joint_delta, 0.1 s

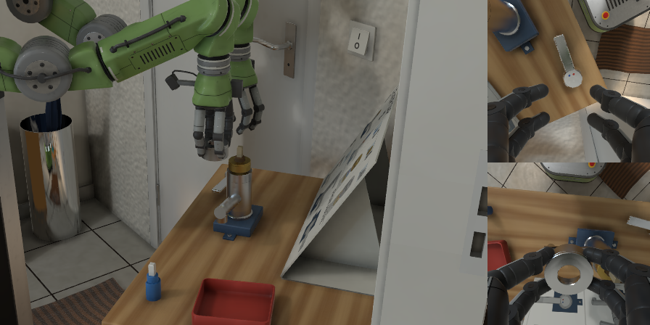R joints -26 -6 75 44 120 148 49, 485 0 206, 1 1 -100, -11 99 1, 30, tips 20 -22 145, 18 24 145, -18 24 145, -18 -24 145. L joints 5 -25 72 66 60 -147 25, 456 233 159, 1 0 -100, -87 49 -1, 45, tips 19 30 146, 18 -30 146, -18 -30 147, -18 31 147. Torso joints 779. Camera 890 -1191 777, -25 87 -43, 96 29 2

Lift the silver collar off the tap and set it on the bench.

R551398509568530458438485t499532484i500455473m500454473r500546473 L467529526471574415333499t500500500i500500500m500500500r500500500
